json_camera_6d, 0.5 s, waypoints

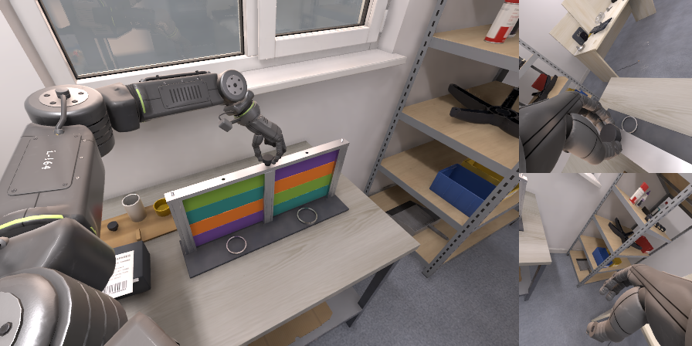R 529 141 256, 0 75 66, 48 -58 66, 40, tips 13 12 105, 20 66 105, 5 65 105, -8 34 55, -18 33 50. L 21 -40 655, -1 75 67, -100 -7 6, 21, tips 15 -22 104, 21 -55 105, 5 -57 105, -8 -33 49, -18 -33 44. Base. Head 34 41. Camera 667, 0 -75 -66
{"right": {"position": [0.529, 0.141, 0.256], "rotation": [-0.876, -0.317, 0.364, 0.483, -0.577, 0.659], "gripper": 0.040, "thumb": [0.013, 0.012, 0.105], "index": [0.020, 0.066, 0.105], "middle": [0.005, 0.065, 0.105], "ring": [-0.008, 0.034, 0.055], "little": [-0.018, 0.033, 0.050]}, "left": {"position": [0.021, -0.040, 0.655], "rotation": [-0.095, 0.661, -0.744, -0.995, -0.074, 0.061], "gripper": 0.021, "thumb": [0.015, -0.022, 0.104], "index": [0.021, -0.055, 0.105], "middle": [0.005, -0.057, 0.105], "ring": [-0.008, -0.033, 0.049], "little": [-0.018, -0.033, 0.044]}, "base": [0.000, 0.000, 0.000], "head": [0.602, 0.722]}

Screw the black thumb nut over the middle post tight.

{"right": {"position": [0.529, 0.140, 0.257], "rotation": [-0.876, -0.317, 0.364, 0.483, -0.576, 0.660], "gripper": 0.041, "thumb": [0.013, 0.013, 0.105], "index": [0.020, 0.066, 0.105], "middle": [0.005, 0.065, 0.105], "ring": [-0.008, 0.034, 0.055], "little": [-0.018, 0.033, 0.049]}, "left": {"position": [0.023, -0.041, 0.656], "rotation": [-0.416, 0.605, -0.679, -0.909, -0.274, 0.314], "gripper": 0.008, "thumb": [0.009, -0.030, 0.102], "index": [0.019, -0.050, 0.104], "middle": [0.006, -0.052, 0.104], "ring": [-0.008, -0.035, 0.047], "little": [-0.018, -0.034, 0.044]}, "base": [0.000, 0.000, 0.000], "head": [0.601, 0.722]}
